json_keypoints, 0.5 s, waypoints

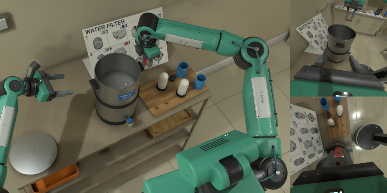R 646 -58 343, 2 -11 -99, -99 -17 0, 31. L 638 281 330, 15 -87 -47, -99 -17 0, 72. Base. Camera -99 349 1374, 48 -27 -84, -36 -93 10
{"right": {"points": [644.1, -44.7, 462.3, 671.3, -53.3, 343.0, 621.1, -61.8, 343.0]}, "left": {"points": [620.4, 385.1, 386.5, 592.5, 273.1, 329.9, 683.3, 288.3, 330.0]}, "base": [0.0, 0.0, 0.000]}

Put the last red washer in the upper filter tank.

{"right": {"points": [668.6, 31.1, 424.9, 691.6, 21.8, 305.7, 651.0, 15.0, 305.5]}, "left": {"points": [620.7, 385.6, 386.2, 592.8, 273.6, 329.6, 683.6, 288.8, 329.7]}}
